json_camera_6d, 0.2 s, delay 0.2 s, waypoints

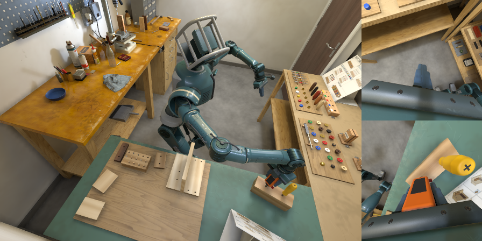R 456 293 881, -5 67 74, 42 68 -59, 45. L 612 -194 1335, 33 81 48, -72 54 -43, 0. Base. Camera 978, 5 -67 -74
{"right": {"position": [0.456, 0.293, 0.881], "rotation": [0.905, -0.286, 0.314, 0.422, 0.684, -0.595], "gripper": 0.045}, "left": {"position": [0.612, -0.194, 1.335], "rotation": [0.609, 0.209, -0.765, -0.723, 0.544, -0.426], "gripper": 0.000}, "base": [0.000, 0.000, 0.000]}

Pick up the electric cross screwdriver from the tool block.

{"right": {"position": [0.456, 0.291, 0.878], "rotation": [0.905, -0.286, 0.314, 0.422, 0.684, -0.595], "gripper": 0.032}, "left": {"position": [0.612, -0.194, 1.334], "rotation": [0.600, 0.208, -0.773, -0.731, 0.534, -0.424], "gripper": 0.000}, "base": [0.000, 0.000, -0.001]}
